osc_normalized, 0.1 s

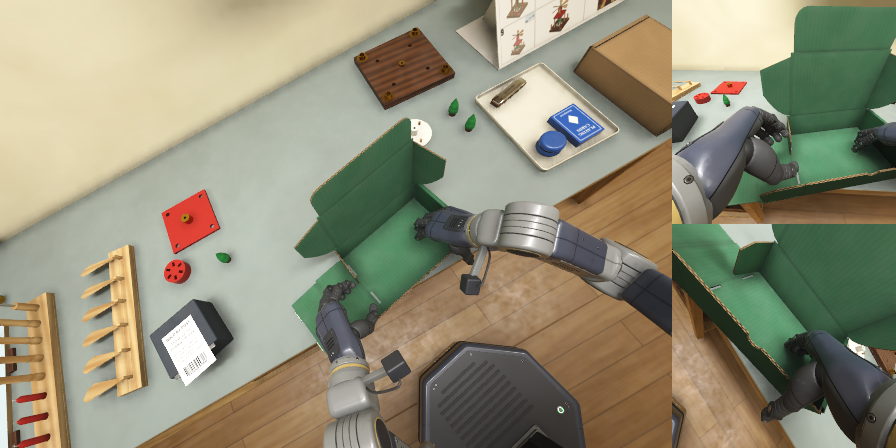R 484 -123 824, -12 -6 -99, 96 27 -13, 96, tips 15 -12 123, 21 106 124, 4 107 124, -13 107 122, -28 104 102. L 504 85 908, 21 -59 -78, -98 -16 -14, 42, tips 15 -18 124, 21 -75 126, 4 -75 125, -13 -76 121, -28 -78 109. Base. Camera 413 84 1484, 38 -9 -92, -62 -77 -18

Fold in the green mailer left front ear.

[0.001, 0.002, 0.000, 0.000, 0.000, 0.000, -1.00, 0.000, 0.000, 0.000, 0.000, 0.000, 0.000, -0.008, -0.001, -0.002, 0.000, 0.000, 0.000, 0.000, 0.000, 0.000, -0.045, 0.055, -0.068, -0.033, 0.032, -0.056, 0.13, 0.000, 0.000, 0.000, 0.000, 0.000, 0.000, 0.000, 0.000, 0.000, 0.000, 0.000, 0.000, 0.000, 0.000, 0.000, 0.000, 0.000, 0.000]
